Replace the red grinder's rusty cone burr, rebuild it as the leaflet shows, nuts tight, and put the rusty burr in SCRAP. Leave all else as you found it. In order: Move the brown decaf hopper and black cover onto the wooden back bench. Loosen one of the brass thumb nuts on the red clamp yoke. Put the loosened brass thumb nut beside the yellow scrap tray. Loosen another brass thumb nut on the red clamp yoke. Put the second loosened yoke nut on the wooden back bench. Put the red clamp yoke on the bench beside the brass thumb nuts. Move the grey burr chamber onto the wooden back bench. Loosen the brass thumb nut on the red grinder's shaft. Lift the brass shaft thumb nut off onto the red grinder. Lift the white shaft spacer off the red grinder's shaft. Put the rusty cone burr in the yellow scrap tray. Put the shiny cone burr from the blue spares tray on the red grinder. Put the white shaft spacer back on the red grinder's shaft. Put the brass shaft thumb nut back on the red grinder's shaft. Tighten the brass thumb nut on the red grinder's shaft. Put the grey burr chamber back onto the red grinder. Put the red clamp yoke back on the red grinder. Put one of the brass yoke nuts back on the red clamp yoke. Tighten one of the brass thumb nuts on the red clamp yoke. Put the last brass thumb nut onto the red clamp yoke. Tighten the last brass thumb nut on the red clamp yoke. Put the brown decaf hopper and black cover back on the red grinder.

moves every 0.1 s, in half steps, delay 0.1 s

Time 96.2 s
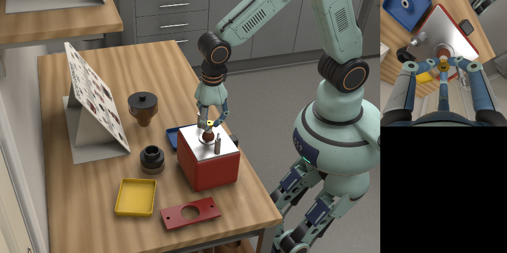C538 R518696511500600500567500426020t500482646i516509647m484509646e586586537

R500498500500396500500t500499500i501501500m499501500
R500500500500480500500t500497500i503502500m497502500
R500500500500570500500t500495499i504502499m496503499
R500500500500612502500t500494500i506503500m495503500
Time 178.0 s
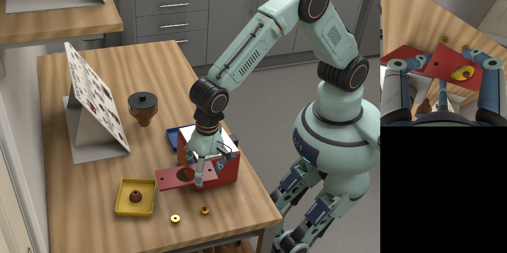C538 R514705472500600500402500482074t500464645i544523646m457523647e572600517

R510420550500594500500
R518428562500598500500
R525442570502598500500
R529456576502596500500
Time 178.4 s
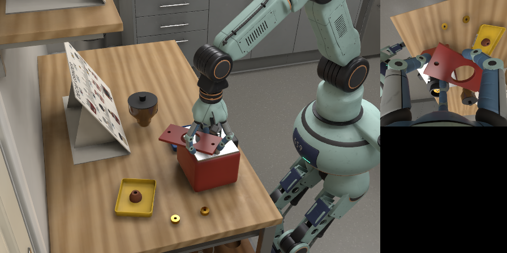C538 R516689483500600499413500550074t500464645i544523647m457523647e581591526

R529474576500588500500
R527492566500574500500
R516512542502548500500
R508526518502524500500
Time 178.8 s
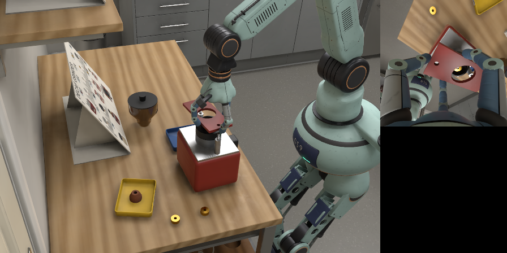C538 R522685498500600499457501590074t500464645i544524647m457523647e590585536

R502520504502510500500
hold
hold
R500498500502498500500t500506499i481494497
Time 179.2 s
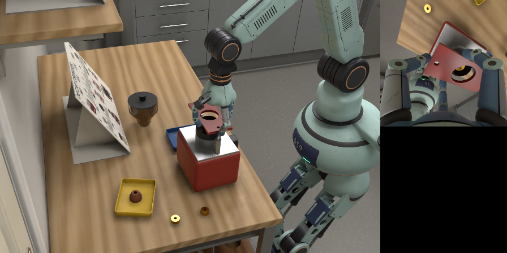C538 R523688499500600500464500593074t500464645i544524647m457523647e590585536

hold
R500500500
R502504498m519494497
R502506498
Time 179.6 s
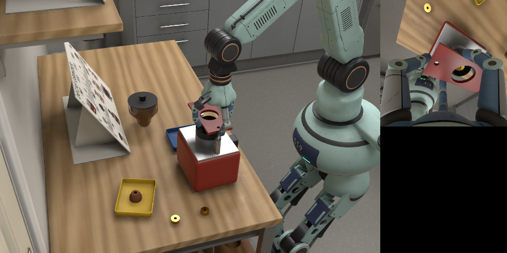C538 R523688499500600500464500593074t500464646i544524647m457523647e590585536

R500508498
R500512498
R500514500
R500512500
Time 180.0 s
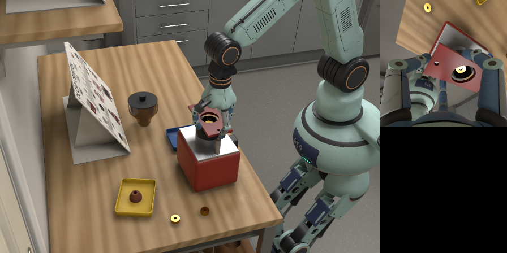C538 R523691499500600500464500593074t500464646i544524647m457523647e589585535

R500506500
hold
hold
R500506500
R500514500
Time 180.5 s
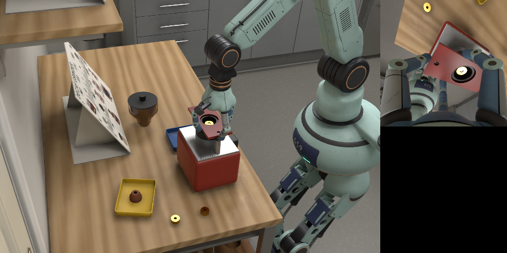C538 R523692499500600500464500593074t500464646i544524647m457523647e588585535

R500518500
R500518500
hold
hold
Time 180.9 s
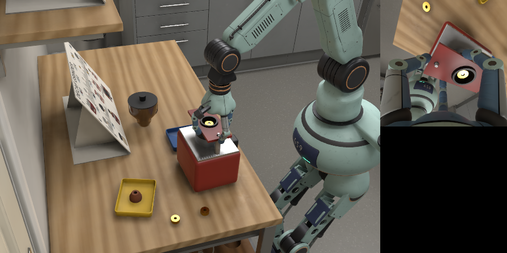C538 R523696499500600500464500593074t500464646i544524647m457523647e587586534

R502502500
hold
hold
R500500502500498500500t500505499
R500500504500496500500
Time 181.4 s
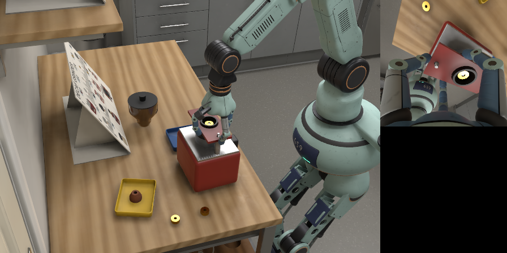C538 R523696499500600501463499593074t500464646i544524646m457523647e587586534

R498498502500500500500i481495497
R494498500500504500500
R494498498500504500500
R498498496m520495496
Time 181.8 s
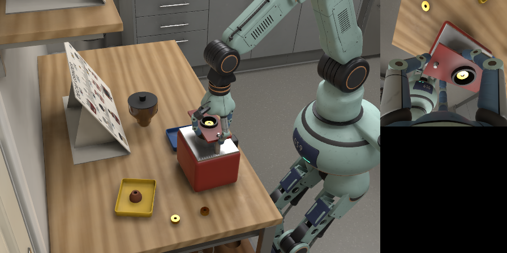C538 R522696499500600500464500593074t500464646i543524646m457523647e587586534

R500498496500498502500
R504500496500496502500
R504498496500498500500
R502498498500502500500i482494497
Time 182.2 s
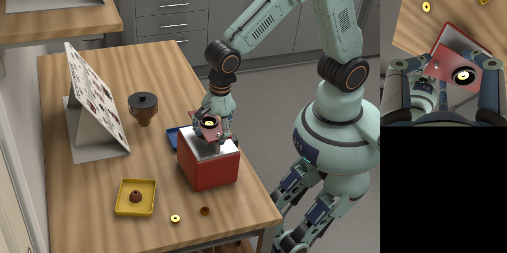C538 R523696499500600500463500593074t500464646i543525646m457523647e587586534

R502498502500504500500
Ri481493497
R500500504500498500500
R498500504500494500500
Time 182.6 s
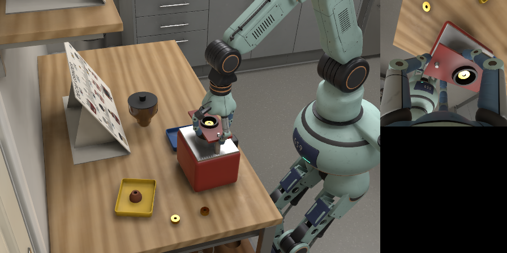C538 R523696499500600500464500593074t500464646i544524646m457524646e587586534

R498502500502498500500
R498504498502502500500
R498504498
hold
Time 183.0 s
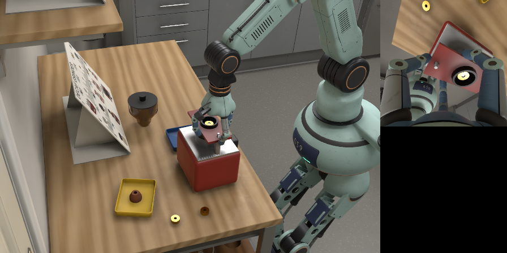C538 R523697499500600500463500593074t500464646i544524646m457523646e587586534

hold
Rt500503499i486495498m515495498
Rt500501500i495499500m505498500
Rt500499500i501501500m499501500
Rt500497500i503502500m497502500
Rt500495500i504503500m496503500
Rt500477500i514509500m487509500
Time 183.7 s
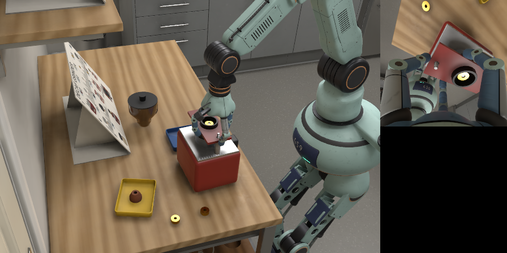C538 R523697499500600500463500593078t500462646i545525646m455524646e586587534

Rt500479500i511507500m489508500
Rt500484500i505504500m495504500
Ri497499500m502500500
hold
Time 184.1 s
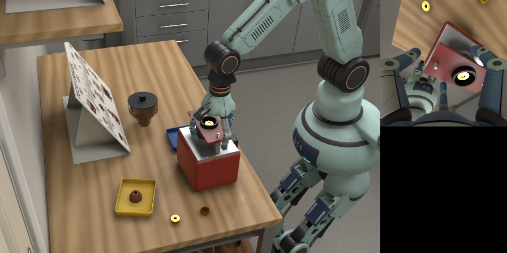C538 R523697499500600500463500593109t500441646i556532647m445531647e586587534

hold
hold
R500478498t500512500i491495500m510495500
R500458494500496500500i490495500m510494500
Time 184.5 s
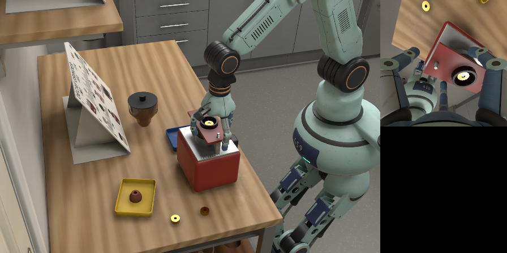C538 R523696499500600500463500593104t500440646i552530647m448530647e586587534

R502458484500472500500i490495500m510494500
R502466470500442500500t500505500i490494500m510494500
R502480460500418500500i490494500m510494500
R500492456500408498500t500506500i490494500m510494500
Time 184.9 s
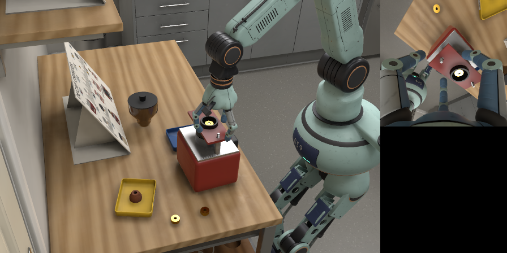C538 R523688494500600500437500578078t500453646i540523647m460523647e589585534

R498502454500402498500t500511500i489494500m511494500
R498508454500402500500t500512500i489494500m511494500
R498512456500400500500t500512500i490494500m510494500
R496514458500400500500t500512500i495497500m505497500
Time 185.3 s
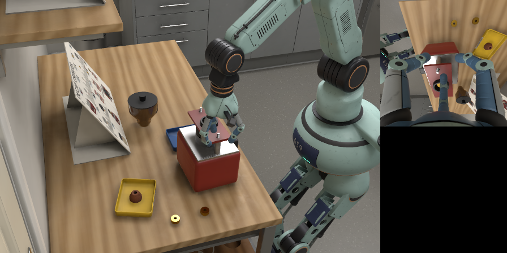C538 R523688484500600500401500516051t500464647i528516647m472516647e587587530

R494518460500402498500t500501500i498498499m502499499
R494522462500402498500t500504499i493496498m507496498
R492526462500400500500t500503500i498499500m502499500
R492528464500400500500t500507499i494497498m506497498
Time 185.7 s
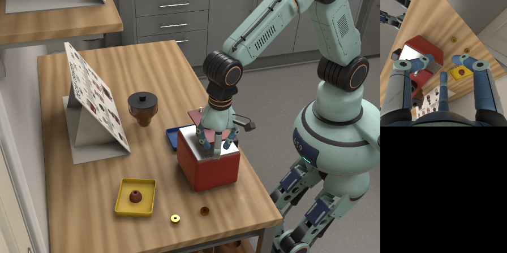C538 R522693476500600500417501445038t500470646i522513646m478513646e583591525

R492532468500402500500t500510497i490494496m510494496
R492534470498400500500t500501500i501501500m498501500
R490536474500400500500t500498501i504502502
R490538478500400500500m493504503
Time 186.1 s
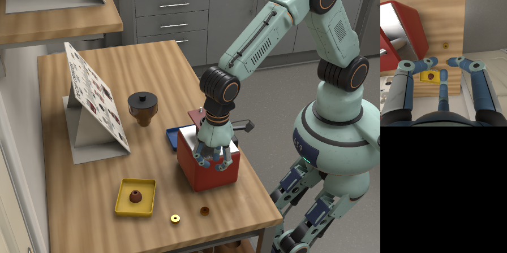C538 R520700469500600500477500403025t500477645i517510644m483510644e578595519

R490540484500400500500
R492544488500400500500
R492544492500400500500
R492544496500402500500
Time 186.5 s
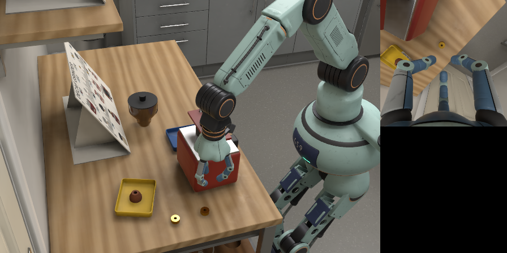C538 R518709466500600500549500413035t500474646i522513647m478513647e574600515

R494544500500400500500
R496544500500400500500
R496546502500400500500
R496546504500404500500
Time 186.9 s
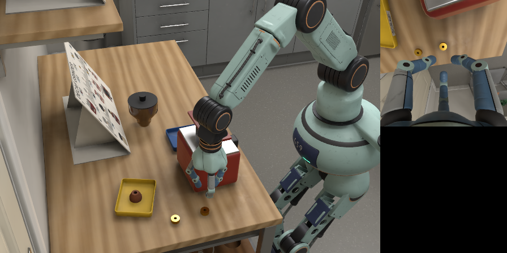C538 R516718465500600500595500469035t500474646i522513647m478513647e570605512

R498548506500412500500
R500552506500426500500
R500554504500456500500
R500552502
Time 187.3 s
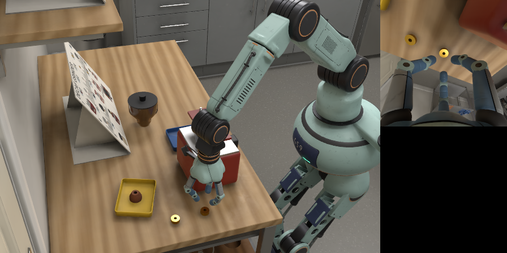C538 R516729466500600500596500528035t500474646i522513647m478513647e566610510

R500534500
hold
hold
hold
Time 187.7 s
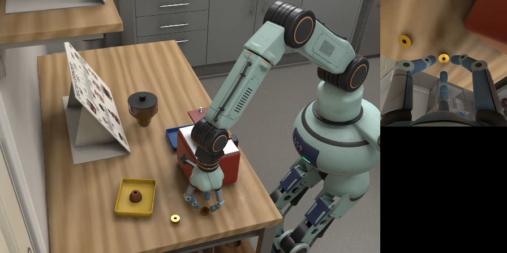C538 R516735466500600500595500530035t500474646i522513647m478513647e564613508

R500520500
R500540502t500505500i495497500m505497500
R500542502
R500530500
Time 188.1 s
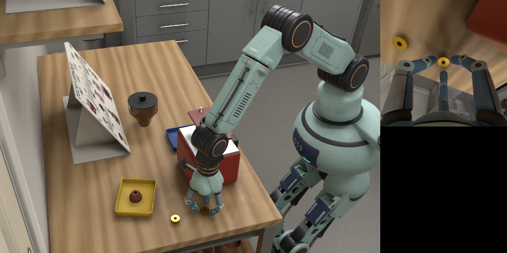C538 R516741467500600500595500530031t500476646i520512647m479512647e563616507

R500516500t500505500i495497500m505497500
Rt500504500i495497500m505497500
Rt500505500i495497500
Rt500502499i496498498m503498498
